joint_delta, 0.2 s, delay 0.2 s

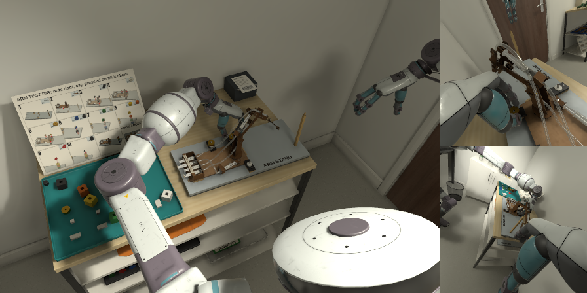R joints -22 127 52 65 149 -82 -83, 804 -449 223, 0 0 -100, 9 100 1, 119, tips 21 -14 152, 30 130 154, 6 130 155. L joints 118 32 -79 69 112 -71 -38, 868 72 62, -18 -5 -98, -28 96 0, 17, tips 24 -37 153, 33 -75 153, 9 -75 153. Torso joints 292. Base. Camera -36 240 1015, 66 -9 -75, -10 -99 4

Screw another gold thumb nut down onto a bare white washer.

R502500500501500500501500t500500500i500500500m500500500 L506516488530485542564502t500502500i500499500m500499500
